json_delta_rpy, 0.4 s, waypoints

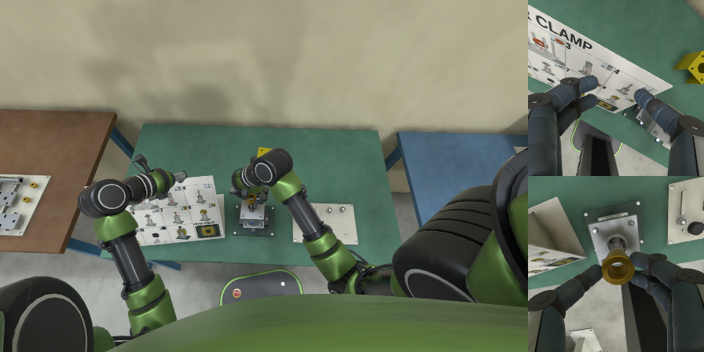R 389 -22 266, 0 -2 -100, -32 -95 2, 28, tips 0 -22 145, 12 23 146, -12 22 146. L 442 203 341, 40 -2 -92, 29 -95 14, 39, tips 0 29 146, 12 -27 146, -12 -28 146. Base. Camera 94 -11 1001, 44 -8 -89, -19 -98 0

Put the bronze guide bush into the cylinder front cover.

{"right": {"position": {"x": 0.0, "y": 0.0, "z": -30.0}, "rotation": {"roll": 0.1, "pitch": 0.2, "yaw": 0.0}, "grip": 0.10, "thumb": {"thumb_x": 0.0, "thumb_y": 8.9, "thumb_z": -2.5}, "index": {"index_x": 0.0, "index_y": -7.5, "index_z": -1.8}, "middle": {"middle_x": 0.0, "middle_y": -7.8, "middle_z": -2.0}}, "left": {"position": {"x": -0.2, "y": -0.3, "z": -0.1}, "grip": 0.32, "thumb": {"thumb_x": 0.0, "thumb_y": 0.1, "thumb_z": 0.0}, "index": {"index_x": 0.0, "index_y": 0.1, "index_z": -0.1}, "middle": {"middle_x": 0.0, "middle_y": -0.7, "middle_z": 0.3}}, "base": {"forward": -0.1, "left": -0.1, "turn_left": 0.0}}
